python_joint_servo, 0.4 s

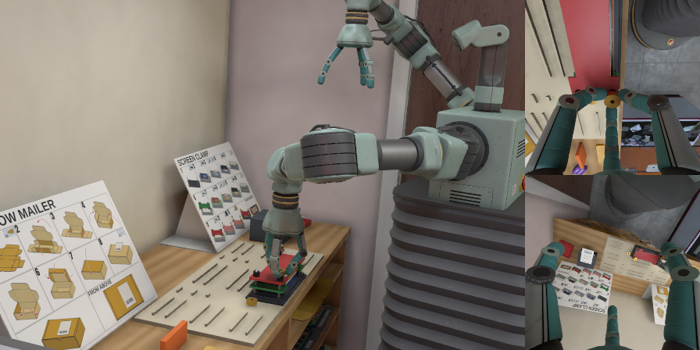R joints 132 9 -81 78 -107 144 113, 381 2 512, 0 0 -100, 0 100 0, 142, tips 0 -82 147, 71 41 147, -71 41 147. L joints 105 74 -121 127 -123 89 -112, 355 372 90, 0 0 -100, -74 -67 0, 21, tips 0 18 147, 17 -8 147, -15 -11 146. Torso joints 412. Base. Camera -282 1517 577, 51 -84 -20, -85 -53 6
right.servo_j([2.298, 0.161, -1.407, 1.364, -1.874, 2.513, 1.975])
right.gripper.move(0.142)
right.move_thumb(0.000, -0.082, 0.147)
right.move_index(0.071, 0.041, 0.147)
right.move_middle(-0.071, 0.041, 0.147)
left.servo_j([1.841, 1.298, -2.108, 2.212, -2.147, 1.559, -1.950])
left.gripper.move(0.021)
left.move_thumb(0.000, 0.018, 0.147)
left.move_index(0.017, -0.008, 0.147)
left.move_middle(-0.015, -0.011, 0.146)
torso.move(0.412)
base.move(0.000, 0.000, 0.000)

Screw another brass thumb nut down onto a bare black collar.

right.servo_j([2.299, 0.161, -1.410, 1.360, -1.874, 2.514, 1.972])
left.servo_j([1.747, 1.310, -1.994, 2.209, -2.167, 1.602, -1.140])
left.gripper.move(0.033)
left.move_thumb(0.000, 0.024, 0.147)
left.move_index(0.022, -0.012, 0.147)
left.move_middle(-0.022, -0.013, 0.146)
